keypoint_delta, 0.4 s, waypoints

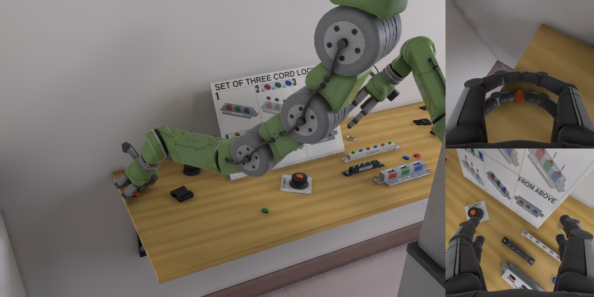R 387 613 1297, -51 81 28, 48 0 88, 126, tips 18 -74 147, 18 74 147, -18 74 147, -18 -74 147. L -282 787 1146, -47 81 35, 60 0 80, 0, tips 18 8 131, 18 -4 130, -18 -15 130, -18 15 130. Base. Camera 801, -1 50 87, 100 1 0

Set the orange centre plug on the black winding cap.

R500500500i500500500m500500500 L501465500499499500499499500t500499499i500503499m500503499r500497499 B500500500
